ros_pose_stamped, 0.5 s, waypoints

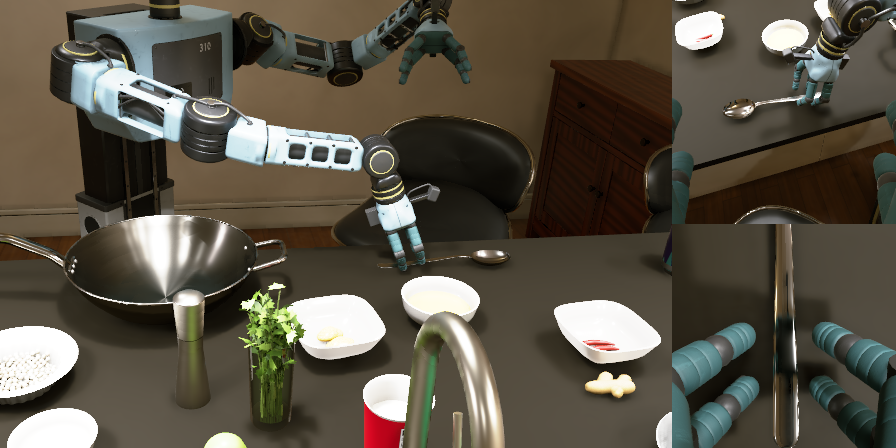R 625 70 22, 26 24 -94, 66 -75 0, 31, tips 19 -24 131, 19 24 131, -19 24 131, -19 -24 131. L 523 308 324, 45 -70 -55, -87 -49 -8, 112, tips 19 66 131, 19 -66 131, -19 -66 131, -19 66 131. Camera 1180 -1054 671, -49 76 -43, 83 56 5
right_pose: {position: {x: 0.6254, y: 0.0698, z: 0.0221}, orientation: {x: -0.920, y: -0.348, z: -0.167, w: 0.066}}
right_gripper: {position: 0.0313}
right_thumb: {thumb_x: 0.0186, thumb_y: -0.0237, thumb_z: 0.1309}
right_index: {index_x: 0.0186, index_y: 0.0238, index_z: 0.1310}
right_middle: {middle_x: -0.0186, middle_y: 0.0238, middle_z: 0.1309}
right_ring: {ring_x: -0.0186, ring_y: -0.0240, ring_z: 0.1310}
left_pose: {position: {x: 0.5233, y: 0.3075, z: 0.3240}, orientation: {x: 0.750, y: -0.460, z: 0.428, w: 0.207}}
left_gripper: {position: 0.1117}
left_thumb: {thumb_x: 0.0186, thumb_y: 0.0661, thumb_z: 0.1310}
left_index: {index_x: 0.0186, index_y: -0.0662, index_z: 0.1310}
left_middle: {middle_x: -0.0186, middle_y: -0.0662, middle_z: 0.1310}
left_ring: {ring_x: -0.0186, ring_y: 0.0662, ring_z: 0.1310}

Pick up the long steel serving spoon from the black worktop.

right_pose: {position: {x: 0.6256, y: 0.0698, z: 0.0217}, orientation: {x: -0.920, y: -0.348, z: -0.167, w: 0.066}}
right_gripper: {position: 0.0137}
right_thumb: {thumb_x: 0.0186, thumb_y: -0.0152, thumb_z: 0.1309}
right_index: {index_x: 0.0186, index_y: 0.0145, index_z: 0.1310}
right_middle: {middle_x: -0.0186, middle_y: 0.0155, middle_z: 0.1309}
right_ring: {ring_x: -0.0186, ring_y: -0.0146, ring_z: 0.1310}
left_pose: {position: {x: 0.5238, y: 0.3075, z: 0.3237}, orientation: {x: 0.750, y: -0.460, z: 0.428, w: 0.207}}
